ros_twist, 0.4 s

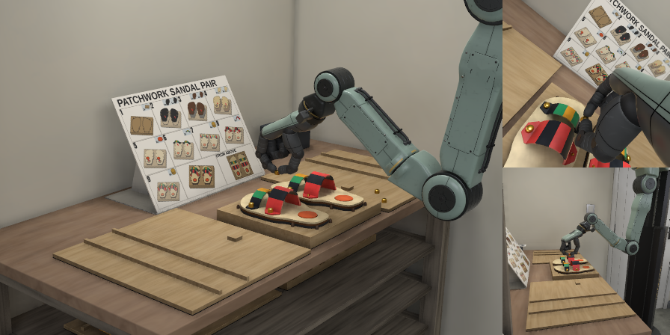R 486 -267 117, 4 -2 -100, 80 -60 5, 0, tips 22 42 128, 24 67 131, 8 54 76, -13 52 68. Base. Camera 491 1506 673, 3 -96 -29, -100 -3 1

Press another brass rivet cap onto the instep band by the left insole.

twist: {linear: {x: -0.093, y: -0.007, z: -0.088}, angular: {x: 0.00, y: 0.00, z: 0.00}}
gripper: {position: 0.000}
thumb: {thumb_x: 0.000, thumb_y: 0.000, thumb_z: 0.000}
index: {index_x: 0.000, index_y: 0.000, index_z: 0.000}
middle: {middle_x: 0.000, middle_y: 0.000, middle_z: 0.000}
ring: {ring_x: 0.000, ring_y: 0.000, ring_z: 0.000}
cmd_vel: {linear: {x: 0.000, y: 0.000}, angular: {z: 0.000}}
